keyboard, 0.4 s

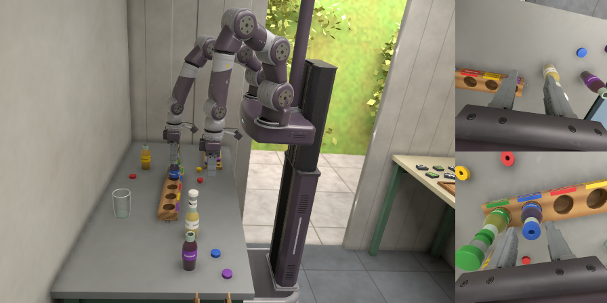R -188 597 1324, 1 100 1, 6 1 -100, 46. L -17 520 1049, 0 100 0, 6 0 -100, 44. Base. Camera 744, 3 39 92, 100 -8 0

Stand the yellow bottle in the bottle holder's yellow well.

R> a2 r20 w2
